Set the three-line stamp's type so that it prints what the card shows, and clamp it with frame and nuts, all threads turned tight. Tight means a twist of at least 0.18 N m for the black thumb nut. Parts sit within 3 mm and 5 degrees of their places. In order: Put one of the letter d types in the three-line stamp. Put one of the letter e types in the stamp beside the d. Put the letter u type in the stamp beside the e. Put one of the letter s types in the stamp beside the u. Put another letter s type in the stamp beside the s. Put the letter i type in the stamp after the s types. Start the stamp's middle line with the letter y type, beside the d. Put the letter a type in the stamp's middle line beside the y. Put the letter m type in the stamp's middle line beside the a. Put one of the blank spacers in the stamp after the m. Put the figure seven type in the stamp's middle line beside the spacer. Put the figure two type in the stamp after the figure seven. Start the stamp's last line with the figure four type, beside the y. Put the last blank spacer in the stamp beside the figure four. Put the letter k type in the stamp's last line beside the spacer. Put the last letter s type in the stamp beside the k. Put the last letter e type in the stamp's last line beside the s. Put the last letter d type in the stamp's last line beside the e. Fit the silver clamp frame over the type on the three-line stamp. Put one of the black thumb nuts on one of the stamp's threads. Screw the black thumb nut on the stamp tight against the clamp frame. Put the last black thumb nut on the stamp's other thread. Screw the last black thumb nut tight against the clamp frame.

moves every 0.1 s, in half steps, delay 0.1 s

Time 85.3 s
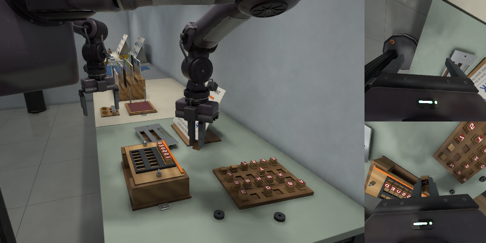C521 R507587425501600500590500456017e531489360 L422584490500600500582500558110e356490512

R423482515499440502500
R423482515499440502500e492486556
R423482515500442500500
R425486515500444500500
R427494514500454500500
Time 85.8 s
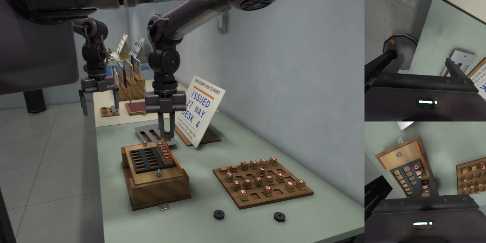C521 R486582429500600500599500512017e529486375 L422584490500600500582500558110e356490512

R434506512500470500500
R450520508500484500500
R472536502
R490538499
R499528498501500502500
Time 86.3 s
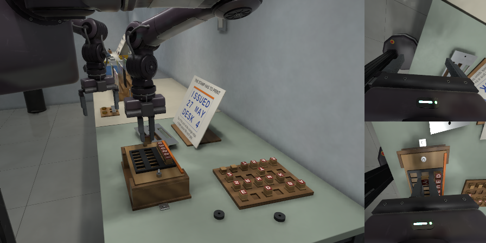C521 R472588432501600499595500532017e524489389 L422584491500600500582500558110e356490512

R501518496e500504500
hold
R498500499
hold
hold
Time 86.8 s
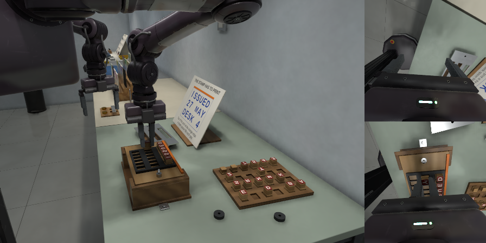C521 R472591432500600500595501532017e524491390 L422584490500600500582500558110e356490512

hold
hold
hold
R503500497501500498500
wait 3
R499500498
R499504498
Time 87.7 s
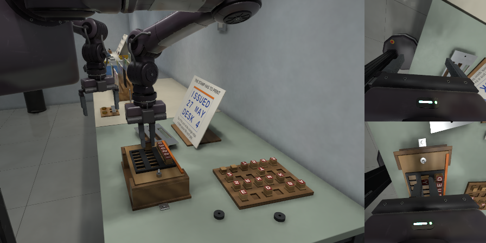C521 R473591432500600500595500532017e524491390 L422584490500600500582500558110e356490512

R499506498
R501508498
R501510498
R501510498
R501508498
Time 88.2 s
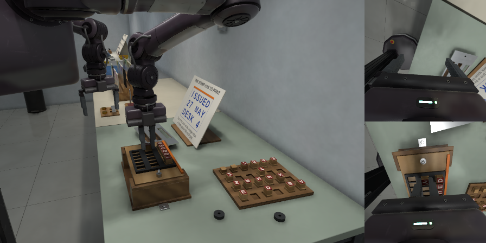C521 R473593432500600500595500532017e524493390 L422584490500600500582500558110e356490512

hold
hold
R501500498
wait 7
R501500498500500500511
hold
hold
hold
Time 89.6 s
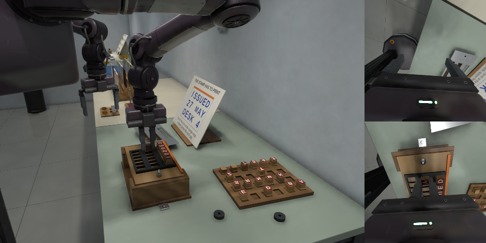C521 R473594432500600500595500532022e524493390 L422584490500600500582500558110e356490512

R499498498
hold
R499496498
R499486496
R503474497
R510464495
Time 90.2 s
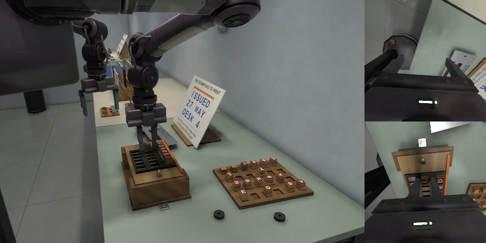C521 R473593432500600500595500532028e524492390 L422584490500600500582500558110e356490512

R526460491500504500500
R555468483500516500500
R585484475500528500500
R605500470500542500500e524490411
R616508467500556500500e518498409
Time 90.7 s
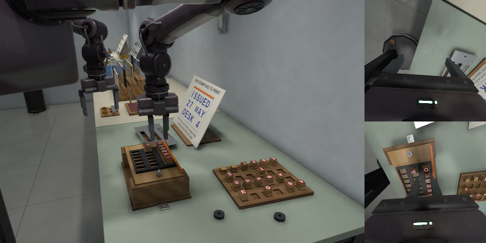C521 R484585429500600500598500521028e528487378 L422584490500600500582500558110e356490512

R620512467500560500500e510500415
R620512467500560500500
R618512468501560498500
R618510468501562498500
R618512466500562500500
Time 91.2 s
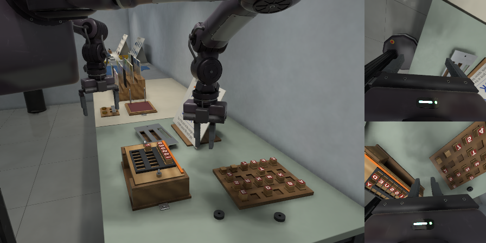C521 R518588421500600500594500466028e531487355 L422584490500600500582500558110e356490512

R620512467500560500500
R618512468501560498500e499504489
R618510468501560498500e501504502
R618510468501558498500e502508513
R611514470501556498500
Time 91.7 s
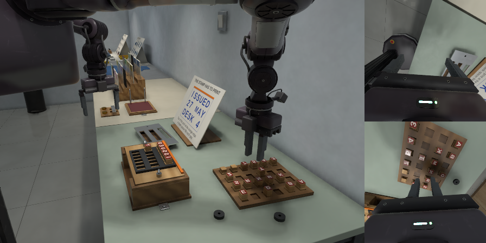C521 R551591412500600500559500419028e530489348 L422584490500600500582500558110e356490512

R600516473500544500500
R584520477500528500500
R559530484501514498500
R534536489
R512530495
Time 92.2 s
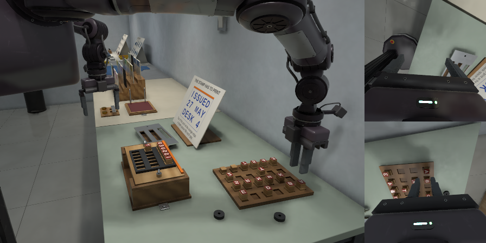C521 R577597405499600500527501404028e531495356 L422583490500600500582500558110e356490512

R501520498
R498510499
hold
hold
hold
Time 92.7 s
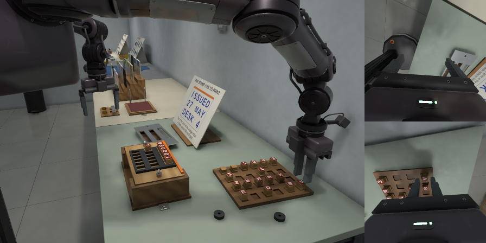C521 R579603405500600500527500404028e530498359 L422584490500600500582500558110e356490512

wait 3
R496498499
R496498501
hold
R496498499
hold
hold
R498504499
R498512499
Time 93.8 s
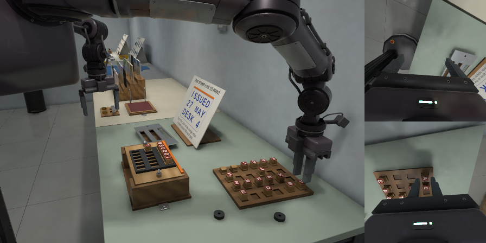C521 R578603405500600500527500404028e531498359 L422584490500600500582500558110e356490512

R496518499
R496522499
R496520499
R498512499
R498504499
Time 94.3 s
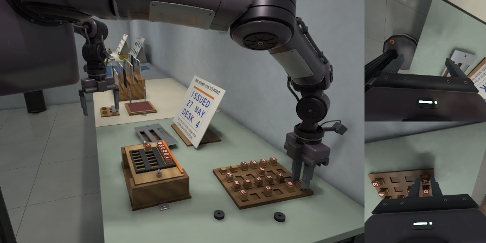C521 R578608405500600500527500404028e530501361 L422584490500600500582500558110e356490512

hold
hold
R499498498500502500472
hold
hold
hold
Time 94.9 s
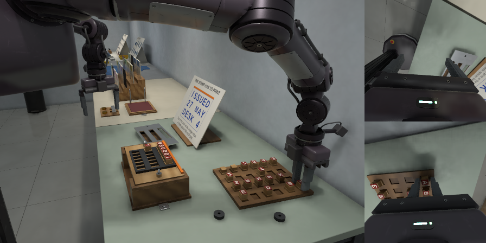C521 R578609405500600500527500404028e530501361 L422584490500600500582500558110e356490512

R496498499
hold
R498496499
R498484499
R496468499
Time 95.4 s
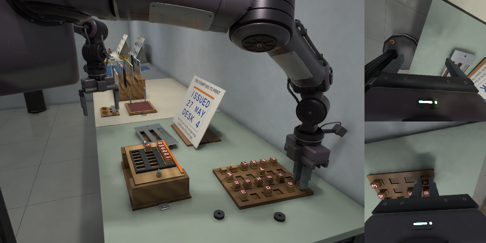C521 R578609405500600500527500404017e530501361 L422584490500600500582500558110e356490512

R487450500500498500500e503466484
R472438504500494500500
R443440510498484499500
R416450517500468500500
R394464521500452500500
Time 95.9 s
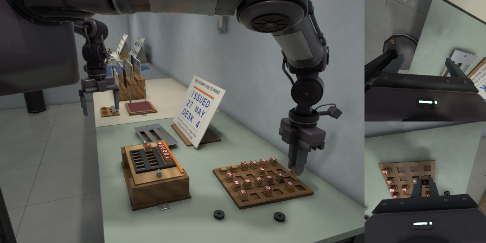C521 R572596407500600500533500405017e531493353 L422584490500600500582500558110e356490512

R379474523499442502500
R376480526499438502500e500482494
R375480528499438502500
R374480525499438502500
R374480525500436500500
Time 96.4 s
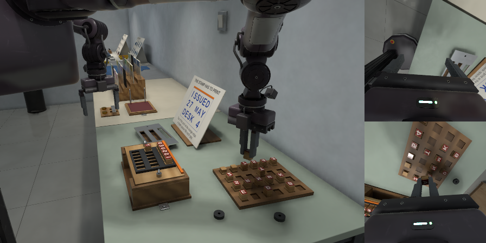C521 R540588413500600500576500435017e530488347 L422583490500600500582500558110e356490512

R376482526500436500500
R376482526499438502500e504486557
R376482526499438502500 Le502504501
R376482526500438500500
R378482524500440500500e490494591
